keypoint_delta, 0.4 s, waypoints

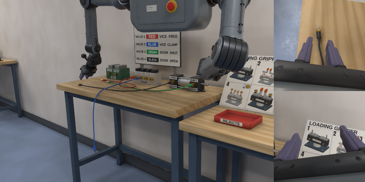R 446 163 1353, 60 -17 78, 70 -36 -62, 94. L -372 308 1857, -49 60 63, 79 0 61, 34. Base. Camera 1230, -1 22 98, 100 4 0

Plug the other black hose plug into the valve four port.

R500501500 L466532543 B500500500
